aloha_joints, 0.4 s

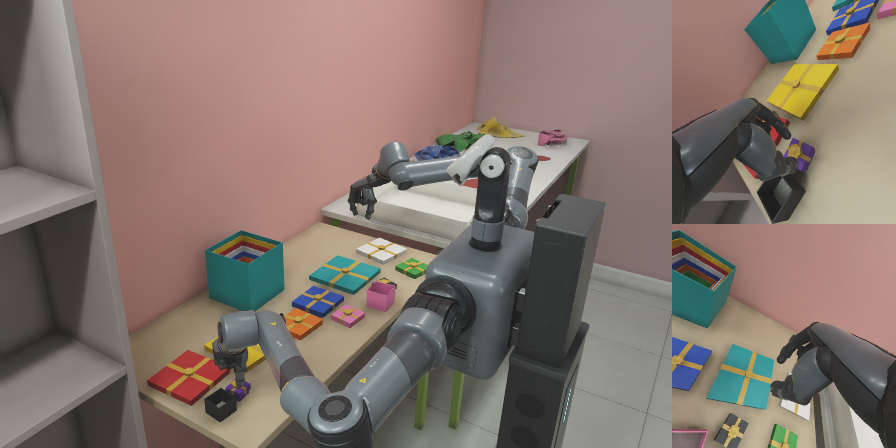R joints 66 104 -53 134 75 -72 70, 523 -298 992, 0 0 -100, 97 -26 0, 15, tips 17 24 123, 25 68 124, 6 44 74, -13 40 66. L joints -4 82 -4 127 75 -51 6, 497 313 811, 0 0 -100, -85 52 0, 16, tips 17 -24 124, 26 -69 125, 6 -44 75, -13 -41 67. Torso joints 519. Base. Camera -288 1114 1698, 49 -77 -42, -84 -54 1
[-0.078, 1.430, -0.072, 2.222, 1.306, -0.895, 0.109, 0.17, 0.017, -0.024, 0.124, 0.026, -0.069, 0.125, 0.006, -0.044, 0.075, -0.013, -0.041, 0.067, 1.148, 1.811, -0.920, 2.345, 1.315, -1.264, 1.225, 0.16, 0.017, 0.024, 0.123, 0.025, 0.068, 0.124, 0.006, 0.044, 0.074, -0.013, 0.040, 0.066, 0.519, 0.000, 0.000, 0.000]

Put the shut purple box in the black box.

[-0.064, 1.408, -0.118, 2.205, 1.280, -0.880, 0.092, 0.17, 0.017, -0.024, 0.124, 0.025, -0.069, 0.125, 0.006, -0.044, 0.075, -0.013, -0.040, 0.067, 1.148, 1.811, -0.921, 2.345, 1.315, -1.264, 1.226, 0.16, 0.017, 0.024, 0.123, 0.025, 0.068, 0.124, 0.006, 0.044, 0.074, -0.013, 0.040, 0.066, 0.519, 0.000, 0.000, 0.000]
